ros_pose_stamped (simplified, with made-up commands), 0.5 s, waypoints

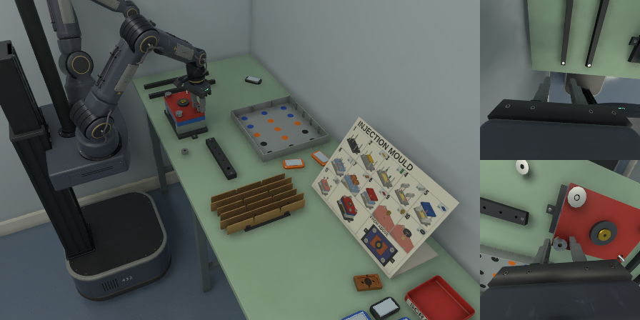R 468 -92 116, 0 0 -100, -39 92 0, 37. L 332 328 156, 0 0 -100, 1 -100 0, 37. Base. Camera 66 -1402 1058, 30 68 -67, 91 -41 0
right_pose: {position: {x: 0.4684, y: -0.0924, z: 0.1155}, orientation: {x: 0.197, y: -0.980, z: -0.001, w: 0.001}}
right_gripper: {position: 0.0371}
left_pose: {position: {x: 0.3322, y: 0.3281, z: 0.1562}, orientation: {x: 1.000, y: 0.003, z: -0.002, w: 0.000}}
left_gripper: {position: 0.0373}
base: {forward: 0.0000, left: 0.0000, turn_left: 0.000}

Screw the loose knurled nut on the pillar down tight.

right_pose: {position: {x: 0.4685, y: -0.0928, z: 0.1153}, orientation: {x: 0.199, y: -0.980, z: -0.002, w: 0.001}}
right_gripper: {position: 0.0001}
left_pose: {position: {x: 0.3323, y: 0.3279, z: 0.1562}, orientation: {x: 1.000, y: 0.003, z: -0.002, w: 0.000}}
base: {forward: 0.0000, left: 0.0002, turn_left: 0.000}
